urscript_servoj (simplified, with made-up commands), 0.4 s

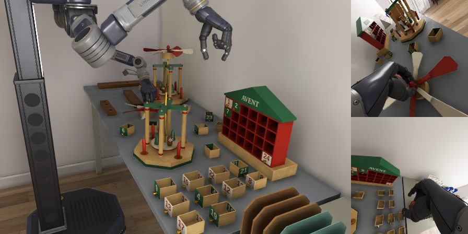R joints 89 84 -49 76 65 -91 6, 404 -623 443, 0 0 -100, 86 -50 0, 22, tips 15 21 124, 15 73 126, 7 43 74, -10 40 66, -21 39 59. L joints 45 52 -99 82 81 -51 -52, 435 56 66, 0 0 -100, -12 99 0, 17, tips 15 -31 125, 24 -63 126, 6 -63 126, -10 -41 66, -22 -39 59. Torso joints 648. Base. Camera -63 -1313 568, 41 83 -37, 90 -43 4
right: servoj([1.5474, 1.4625, -0.8490, 1.3224, 1.1415, -1.5855, 0.1124])
right: rq_move(196)
right: set_thumb([0.015, 0.021, 0.124])
right: set_index([0.015, 0.073, 0.126])
right: set_middle([0.007, 0.043, 0.074])
right: set_ring([-0.010, 0.040, 0.066])
right: set_little([-0.021, 0.039, 0.059])
left: servoj([0.7792, 0.9037, -1.7335, 1.4293, 1.4215, -0.8866, -0.9000])
left: rq_move(210)
left: set_thumb([0.015, -0.031, 0.125])
left: set_index([0.024, -0.063, 0.126])
left: set_middle([0.006, -0.063, 0.126])
left: set_ring([-0.010, -0.041, 0.066])
left: set_little([-0.022, -0.039, 0.059])
set_torso([0.648])
set_base([0.000, 0.000, 0.0000])

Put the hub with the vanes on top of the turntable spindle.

right: rq_move(195)
right: set_index([0.016, 0.073, 0.125])
right: set_ring([-0.010, 0.040, 0.065])
left: rq_move(255)
left: set_thumb([0.015, -0.036, 0.124])
left: set_index([0.023, -0.058, 0.125])
left: set_middle([0.006, -0.058, 0.125])
left: set_little([-0.021, -0.039, 0.059])
set_base([0.000, 0.000, 0.0005])
